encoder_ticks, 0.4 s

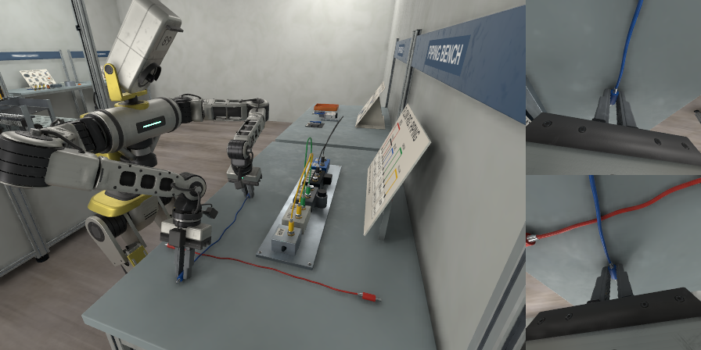R joints 106 43 -125 111 82 -81 -30, 414 -262 15, 4 -34 -94, 99 11 0, 13. L joints 89 30 -103 110 83 -97 -2, 374 149 15, -4 34 -94, -99 -11 0, 12. Torso joints 383. Base. Camera 810 -628 497, -40 82 -42, 90 43 -2
3251,2538,627,3306,2983,1128,1712,13,3059,2384,871,3296,2997,944,2020,12,383,0,0,2048

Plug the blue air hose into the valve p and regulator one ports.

3302,2595,664,3331,3038,1147,1715,0,3102,2453,914,3358,3014,968,2064,0,380,0,0,2048
